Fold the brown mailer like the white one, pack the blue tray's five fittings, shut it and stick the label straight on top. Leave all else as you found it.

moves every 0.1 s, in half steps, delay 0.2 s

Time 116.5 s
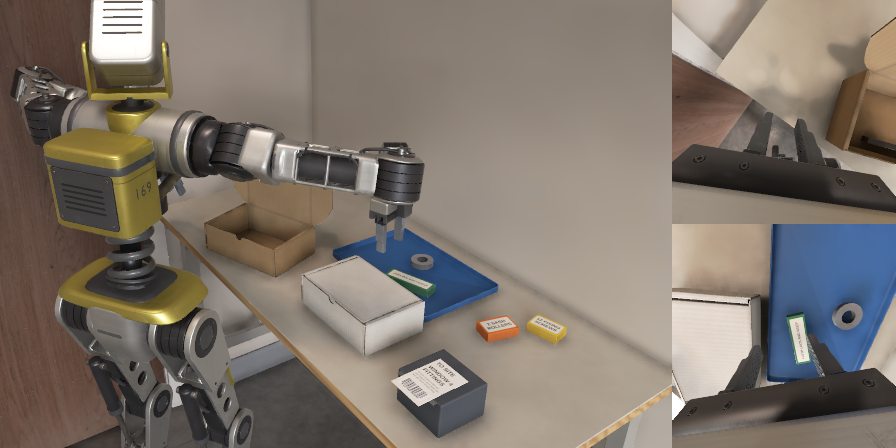C527 R535688589500600500562500578062e526615519 L396685658519592534584502446031e317613651

R515568499
R502554500
R498526500
hold
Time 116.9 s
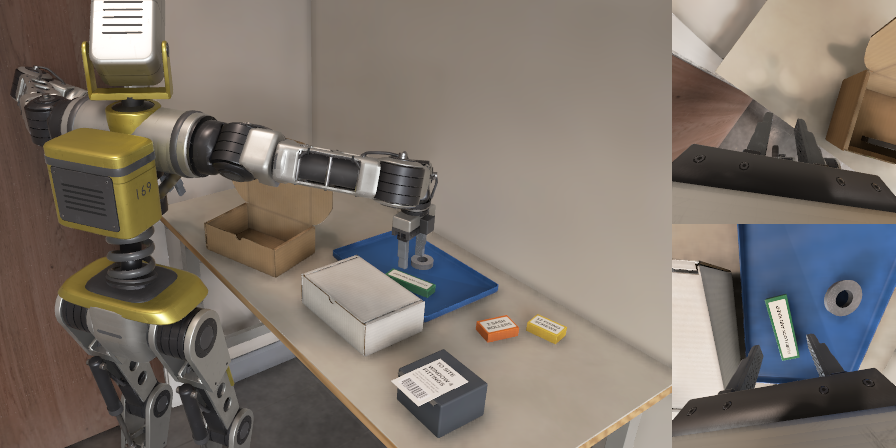C527 R545699587500600500563500578062e527619522 L396685658519592534584502446031e317613651

hold
hold
R500526500
R500552498e503514517
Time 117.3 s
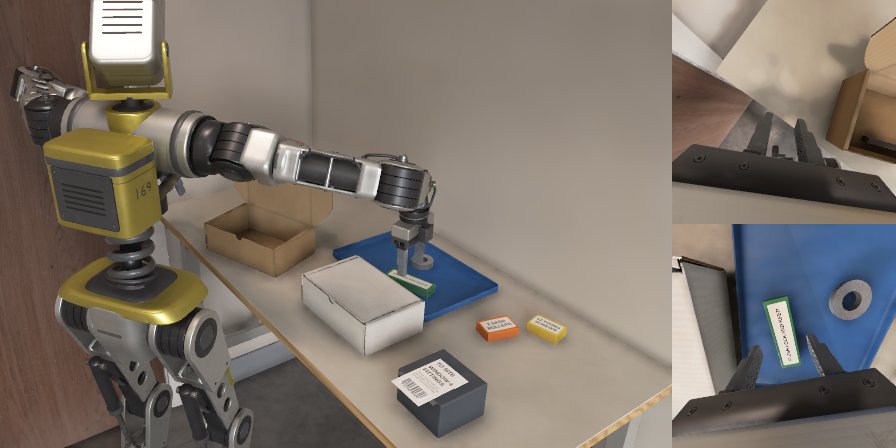C527 R545702587501600500562499578062e527620523 L396685658519592534584502446031e317613651

R500558498
R502546500
R498528500
R500510500
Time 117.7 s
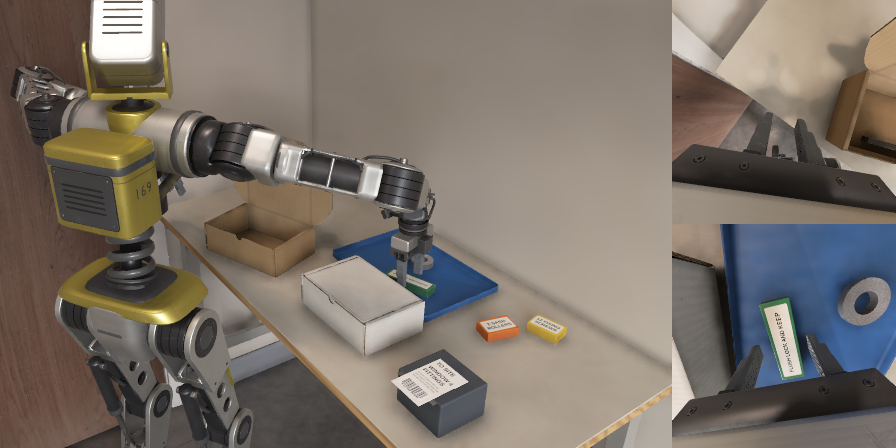C527 R545711587501600500563499578062e527623525 L396685658519592534584502446031e318613651

hold
R500502500500500500496
hold
R500502500500500500496
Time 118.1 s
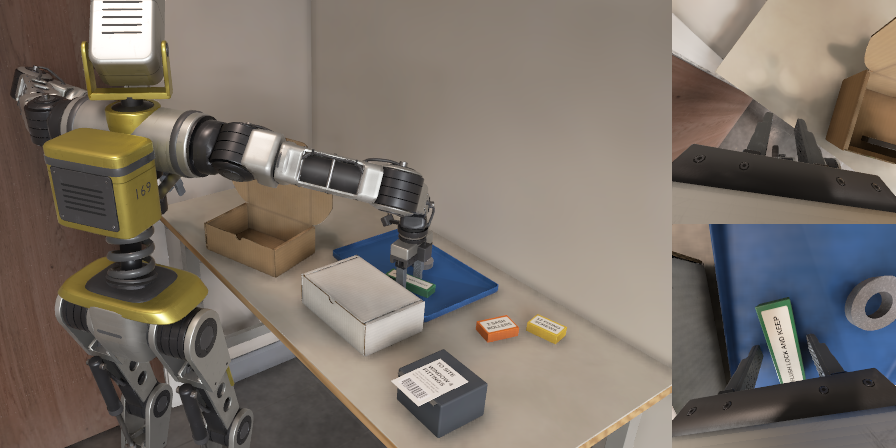C527 R545715587501600500562500578062e527624526 L396685658519592534584502446031e318613651

hold
R500502500500500500496
hold
R500500502500500500496
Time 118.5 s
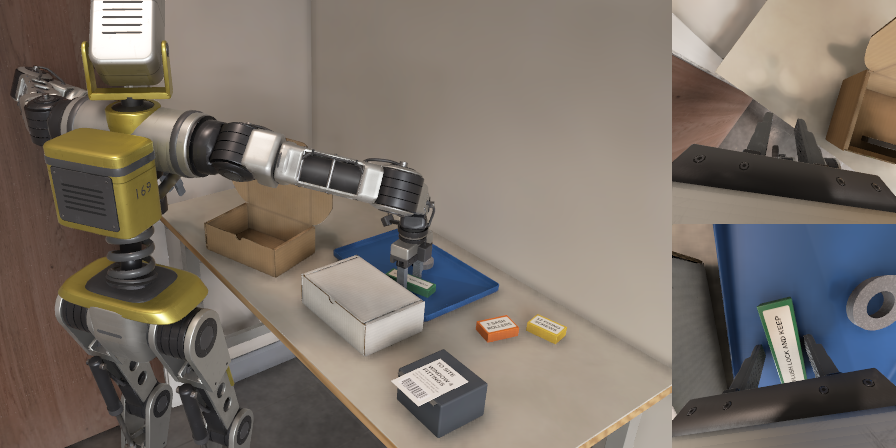C527 R545715587500600500562500578051e527624527 L396685658519592534584502446031e318613651

hold
R500500500500500500496
hold
R500500500500500500496
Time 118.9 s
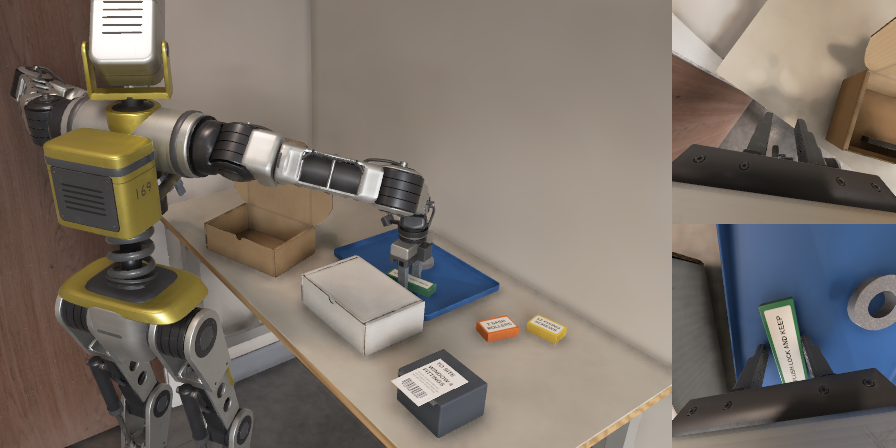C527 R545715587500600500563500578043e527624527 L396685658519592534584502446031e318613651

hold
R500502500500500500496
hold
R500500500500500500496
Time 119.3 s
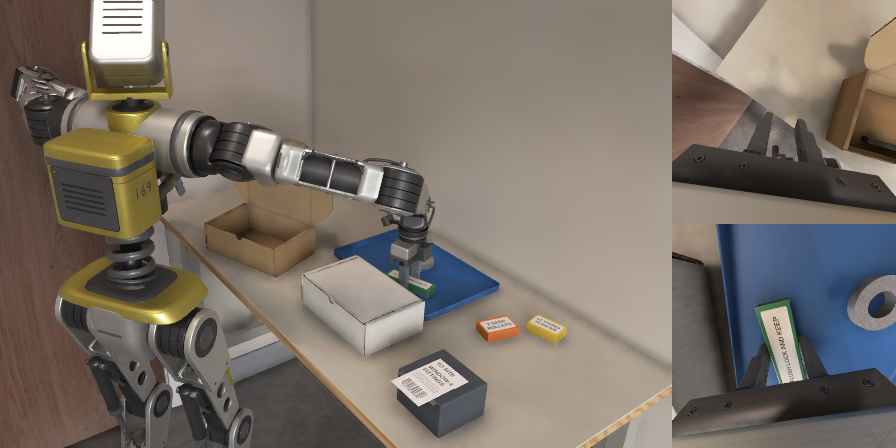C527 R545715587500600500562500578036e527624527 L396685658519592534584502446031e318613651

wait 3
R500462500500504500500
R500424500500508500500
R500402500500518500500
R491402502500528500500
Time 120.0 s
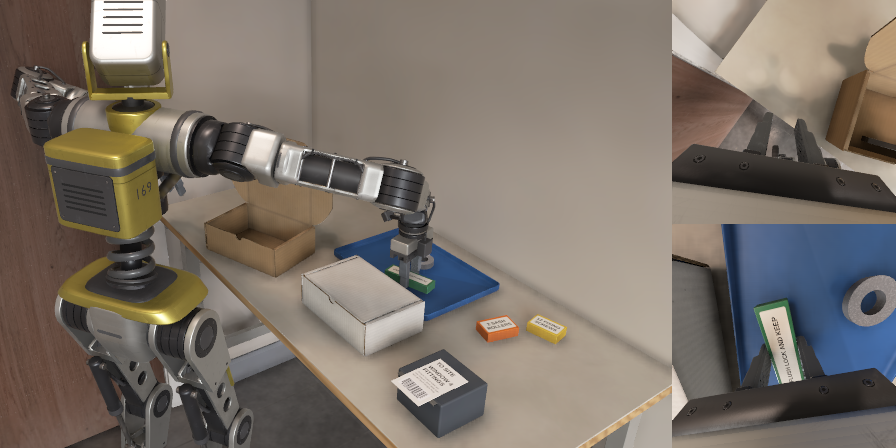C527 R545709587500600500564500577035e527623526 L396685658519592534584502446031e318613651

R465416509500536500500
R436436516500540500500
R410464523500538500500
R395488526500538502500
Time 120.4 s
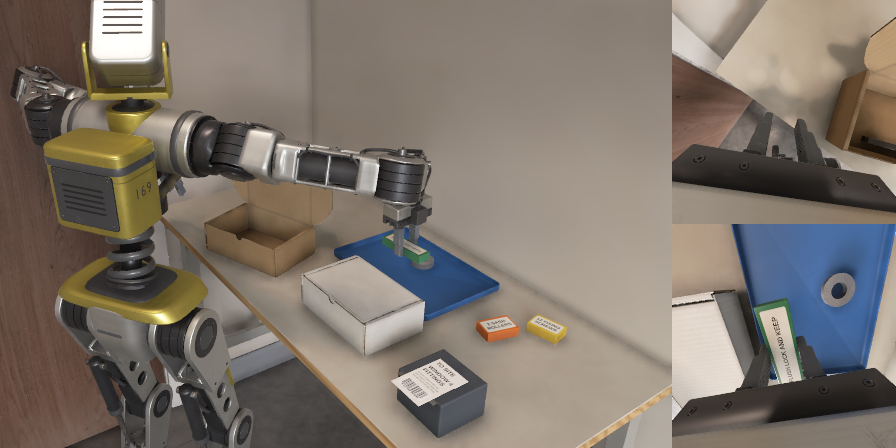C527 R539689589501600500580499560035e526616520 L396685658519592534584502446031e318613651

R384498530500538502500
R380500531500538502500
R380498531500540500500
R382498529500540500500e505538568
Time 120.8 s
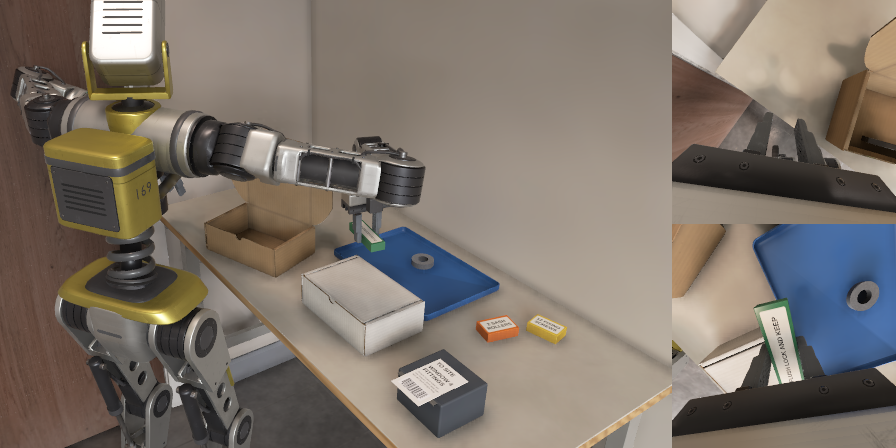C527 R515686595501600500594499535035e527618523 L396685658519592534584502446031e318613651

R390498531500536502500e499542577
R400498533500534502500
R406500542500534502500
R412500554500534500500
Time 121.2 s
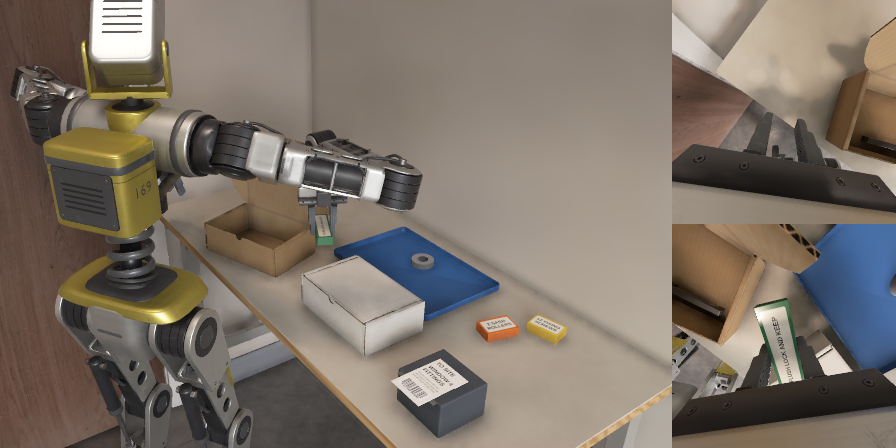C527 R490686602501600500600500508035e528627538 L396685658519592534584502446031e318612651

R411500566500536500500
R409500576502536500500
R407500579502538500500e438530614
R405498579500538502500e433510613
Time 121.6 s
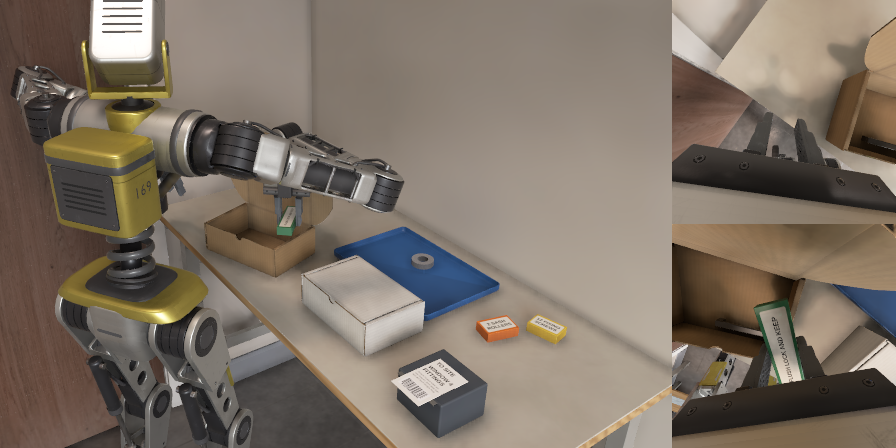C527 R470686615501600499598499481035e522639561 L396685658519592534584502446031e318612651

R405498579500538502500e430496604
R410502574502536500500e425498587
R422518564502532500500
R436538553502526502500
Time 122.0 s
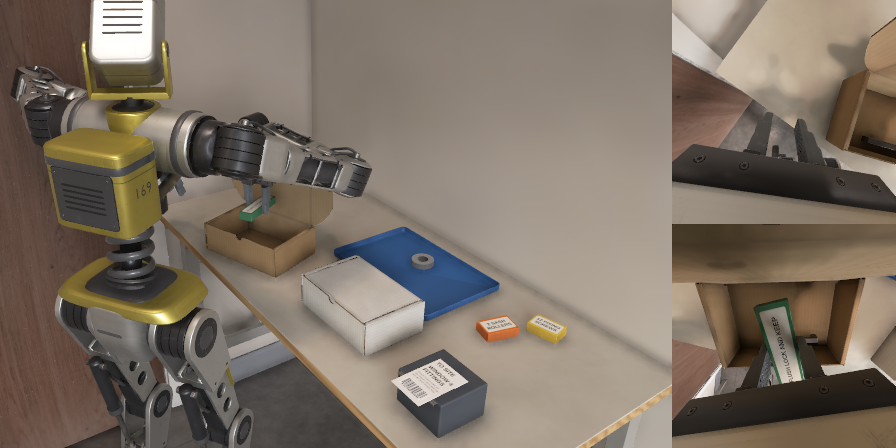C527 R450686632500600499589499454035e507642586 L396685658519592534584502446031e318613651

R463564531502516502500
R487584512
R500590502
R500584498
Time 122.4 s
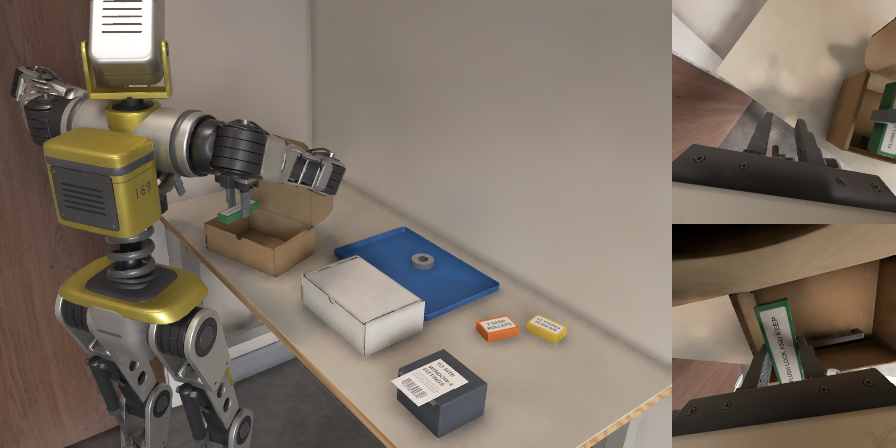C527 R439696642500600499580499440035e494646596 L396685658519592534584502446031e318612651

R500568498
R500550500
R502526500
hold
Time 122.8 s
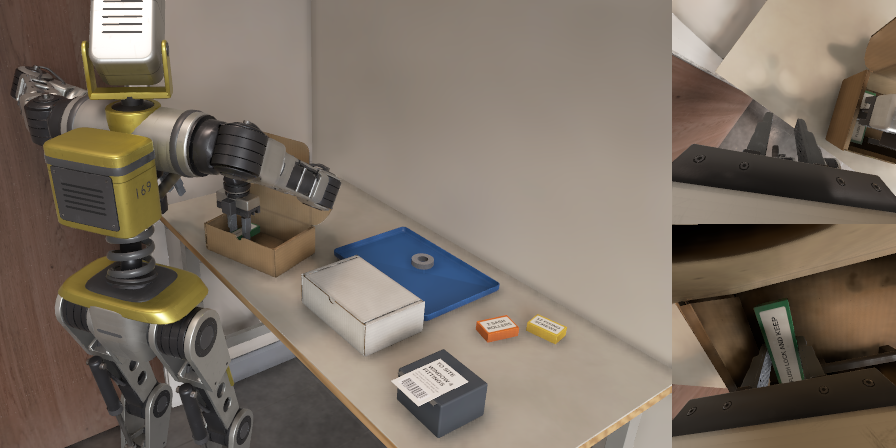C527 R439713642500600500580500440035e491654592 L396685658519592534584502446031e318612651

hold
R500504498500500500510
R500504498500500500509
R502504498
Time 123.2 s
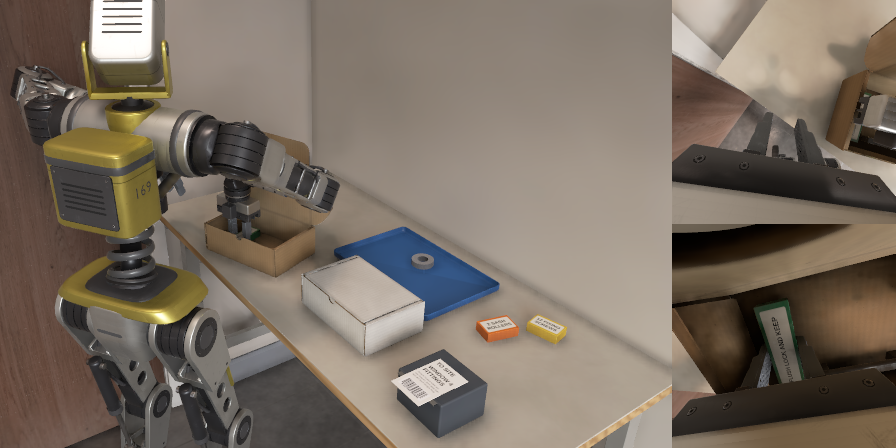C527 R439715642500600500580500440035e490655592 L396685658519592534584502446031e318612651

hold
R502480498
R502436498
R500402500500500500500
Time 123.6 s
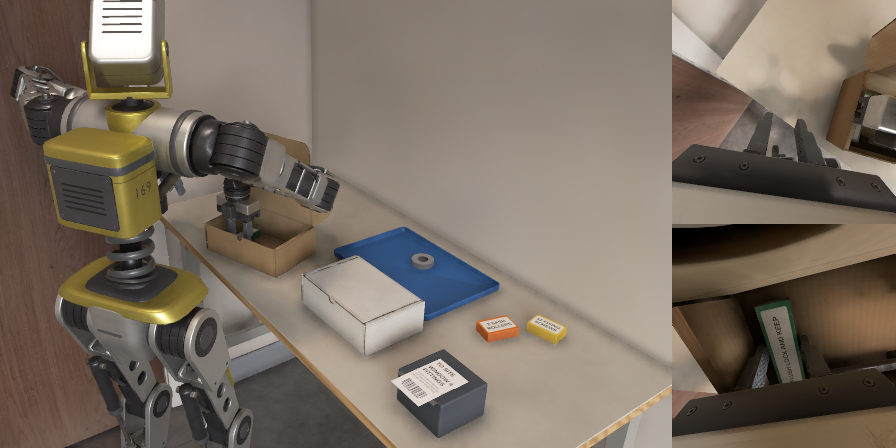C527 R438715642500600500580500440044e490655592 L396685658519592534584502446031e318612651

R502396500
R517412487498498500500
R544440464498494500500
R568466444500490500500
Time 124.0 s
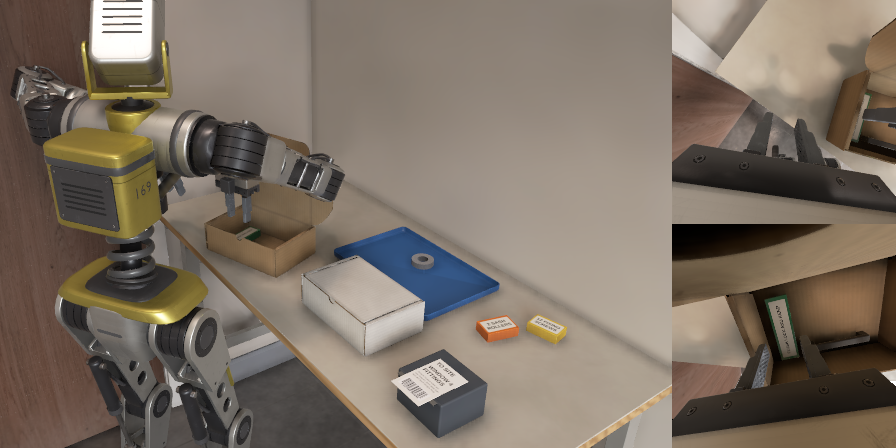C527 R439694642500600500580500441044e493649595 L396685658519592534584502446031e318612651

R583486433500488500500
R588498426498486500500
R593502421498486500500
R595500421500486500500
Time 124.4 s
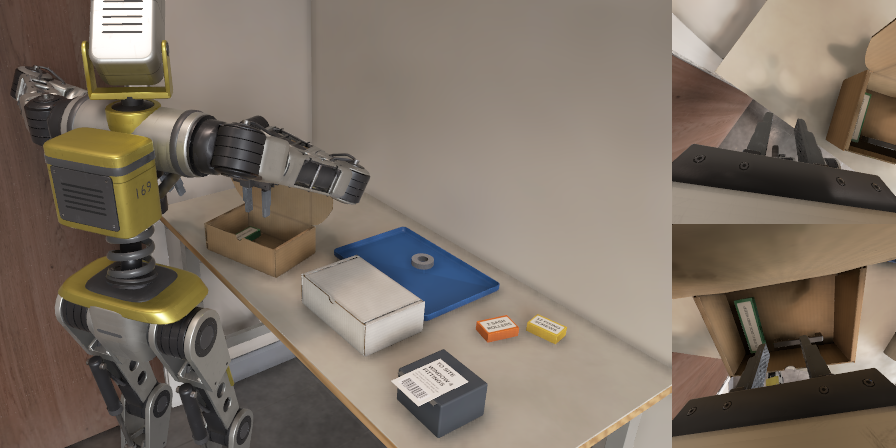C527 R455688629500600500585500447044e506646585 L396685658519592534584502446031e318612651

R593500423500486500500e563460388
R591500431498486500500
R591500443498486500500
R593500464500488500537
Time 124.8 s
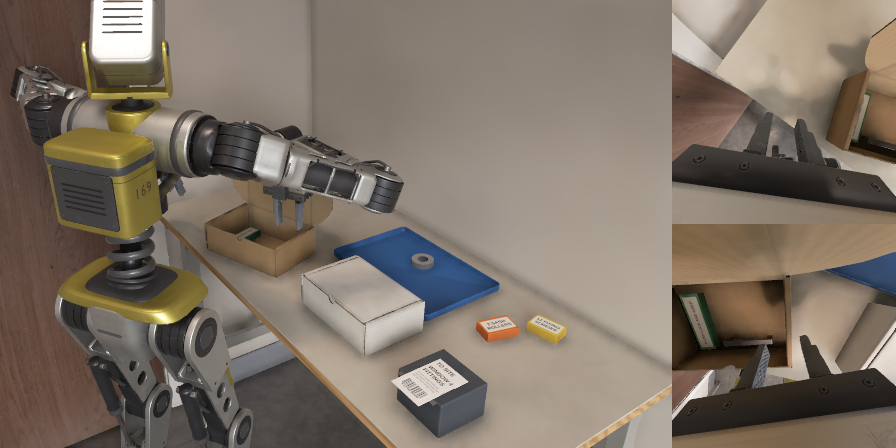C527 R475688611500600500590500457044e522640561 L396685658519592534584502446031e317613651

R598500487500488500500
R607500503498488498500
R616500513498486498500
R621500518500486500500
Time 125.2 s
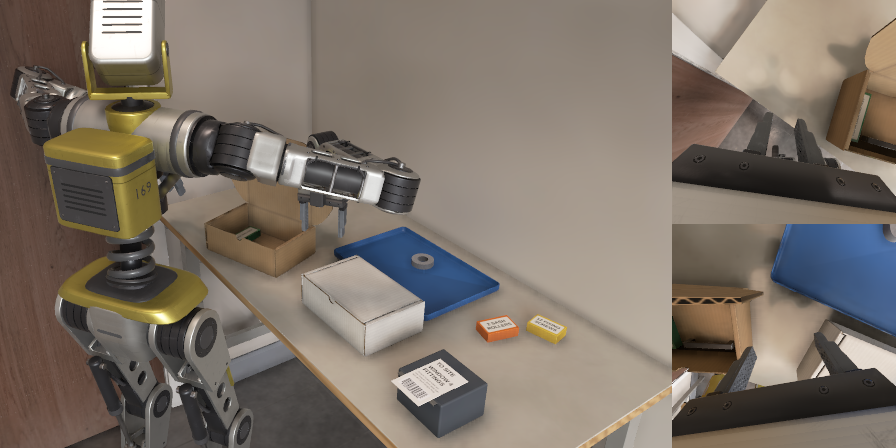C527 R496688605500600500594500466081e528630541 L396685658519592534584502446031e317613651

R625500519500486500500
R625500519500484498500
R625502519500484498500
R619502518500486498500
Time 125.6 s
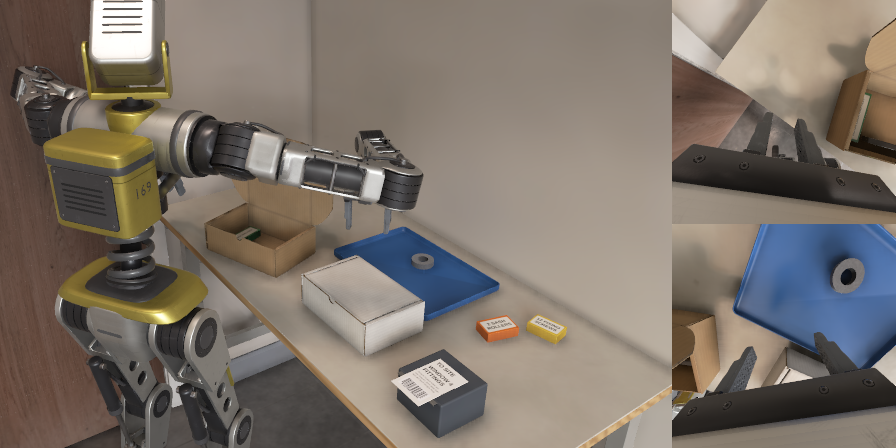C527 R524688608500600499597500476081e528626537 L396685658519592534584502446031e318613651

R609502516500486498500
R589518514500488498500e499506536
R561544512500492498500e496512532
R531562506e495522527
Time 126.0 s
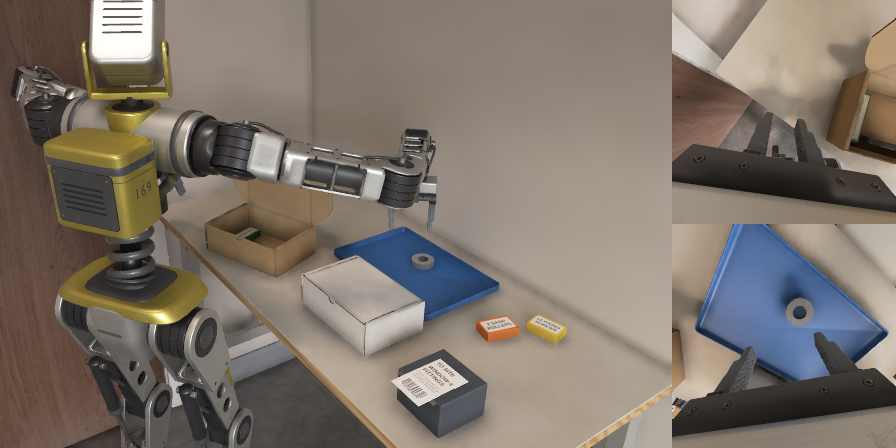C527 R549688611500600500599500486081e528627542 L396685658519592534584502446031e318613651

R510572502e493524517
R502556502
R498526502
R498506500500500500500
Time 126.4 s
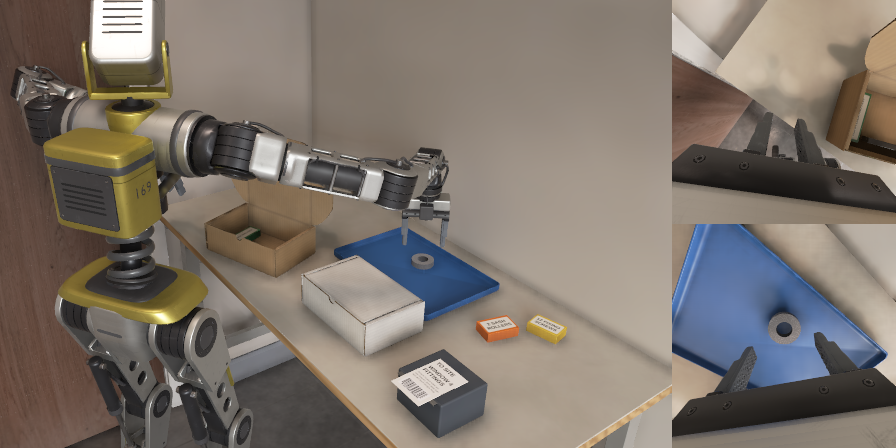C527 R555702612500600499599500488081e527631548 L396685658519592534584502446031e318612651

hold
hold
R502524502
R505548505
R503554505
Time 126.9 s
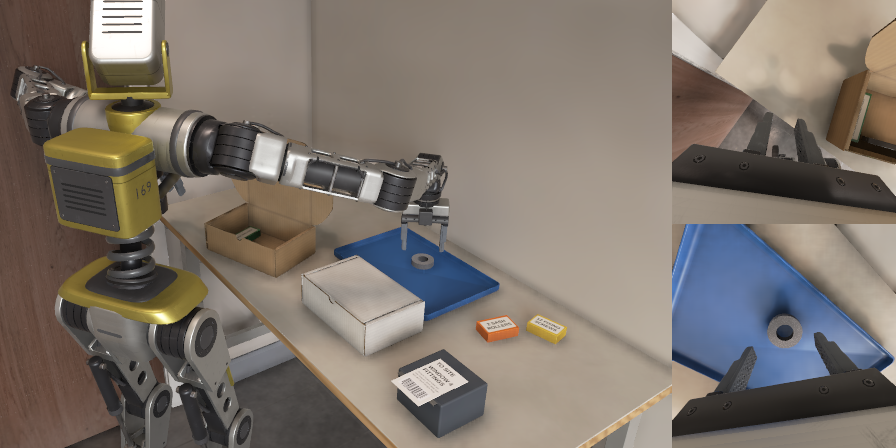C527 R555703612500600500599500488081e527632548 L396685658519592534584502446031e318613651

R502544502
R500526500
R500508500
R500502500500500500496
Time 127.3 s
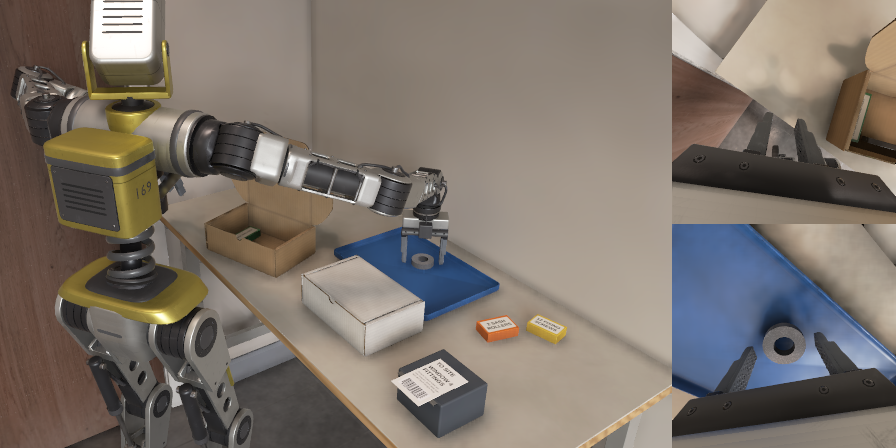C527 R556714613500600500599500488081e525637552 L396685658519592534584502446031e318613651

hold
R500502498500500500496
hold
R500502498500500500496
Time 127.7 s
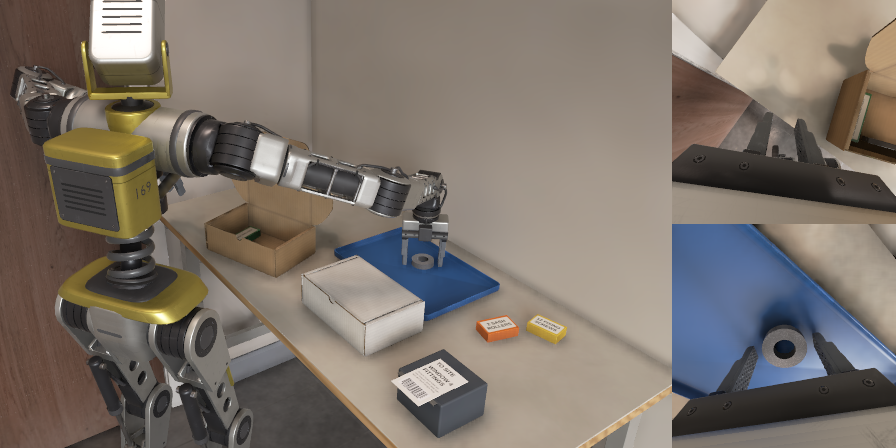C527 R556715613500600500599500489077e524637552 L396685658519592534584502446031e318612651

hold
R500502500498500500496
hold
R500502500500500500496
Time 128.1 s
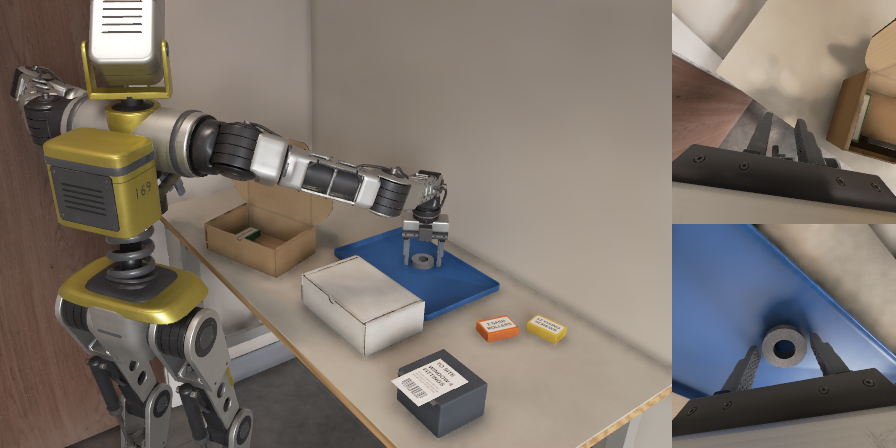C527 R556715613500600500599500489070e525637552 L396685658519592534584502446031e318613651

hold
R500502498500500500496
hold
R500502498500500500496
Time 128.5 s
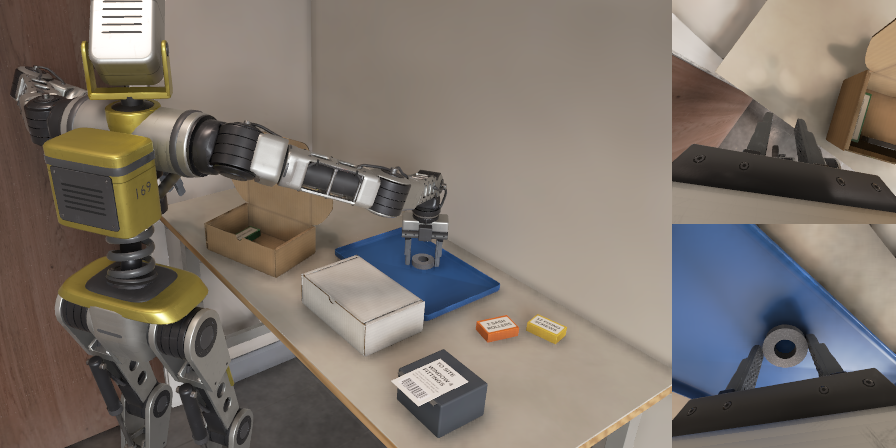C527 R556715613500600500599500489062e524638552 L396685658519592534584502446031e318613651

hold
R500502500500500500496
hold
hold
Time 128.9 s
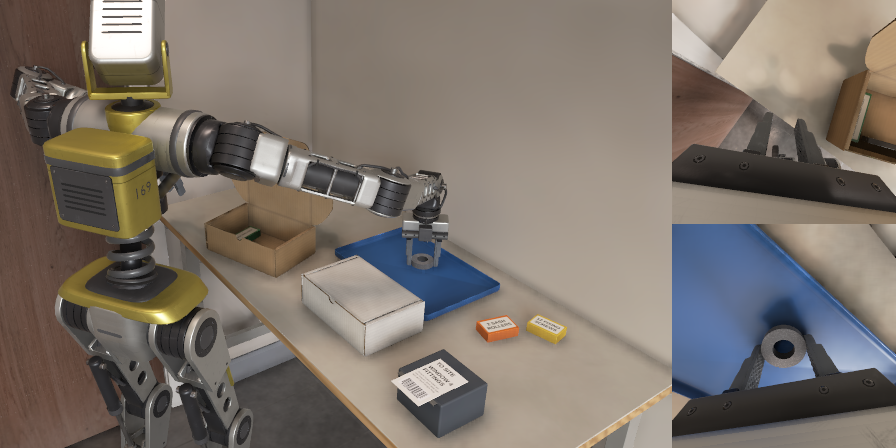C527 R556715613500600500599500489055e525637552 L396685658519592534584502446031e318612651

hold
R500462500500498500500
R500420500500494500500
R498396502500486500500
R488396500500478500500
R458416494500474500500
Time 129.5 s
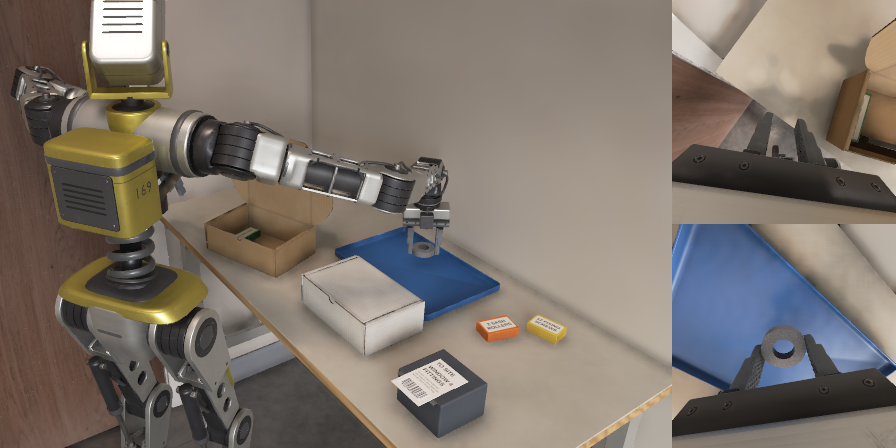C527 R556703613500600500600500492055e526634549 L396685658519592534584502446031e318613651

R425444487500472500500
R399472484500472502500
R382490480498472502500
R371498480498472502500e501490474
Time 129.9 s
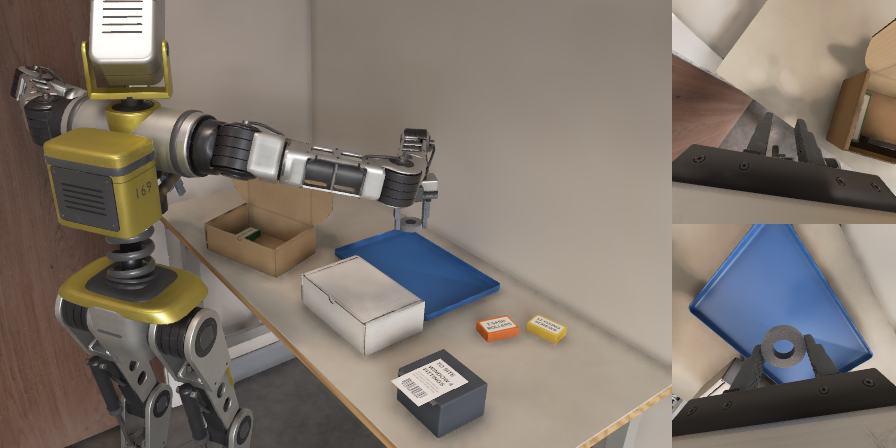C527 R544687611501600501599499512055e528627542 L396685658519592534584502446031e318613651

R367500480500472502500e500492488
R367500480500472502500
R367502480500472502500
R373502483500472502500
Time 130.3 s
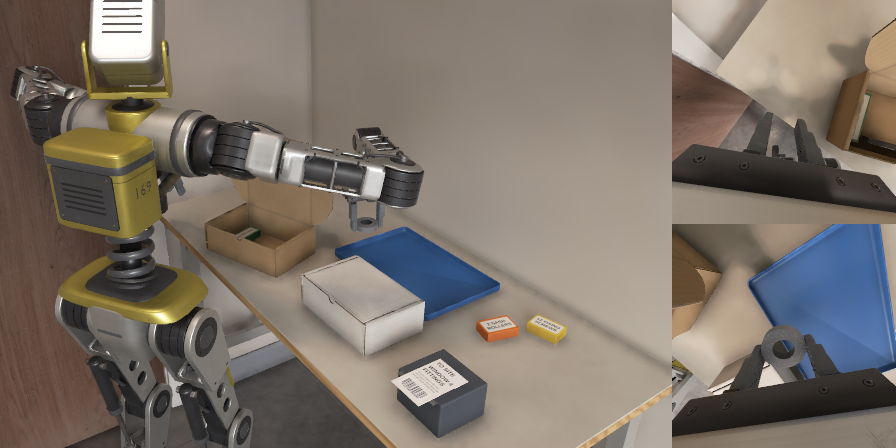C527 R516686607501600500594499533055e528625536 L396685658519592534584502446031e318612651

R382500489500474502500
R392500509500474502500
R398500531500474500500
R405500556500474500500e469538612
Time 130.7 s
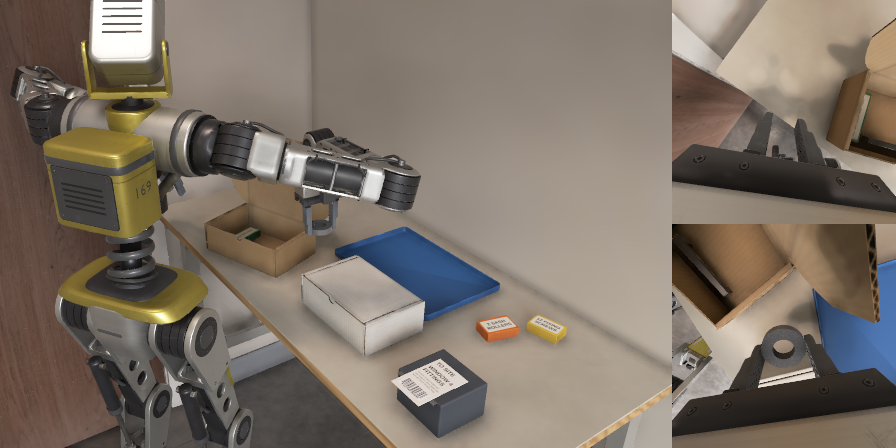C527 R489686604501600500585499552055e528629542 L396685658519592534584502446031e318612651

R410500574500474502500
R410498584500474502500
R410502584500474500500
R415512577502476500500
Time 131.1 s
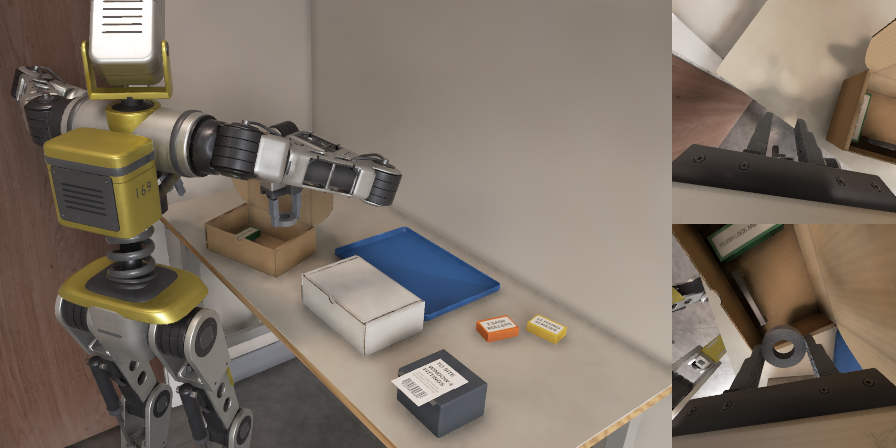C527 R468686618500600500573500568055e521638565 L396685658519592534584502446031e318613651

R428528565502478500500
R457558540502486500500
R484584519
R499594506
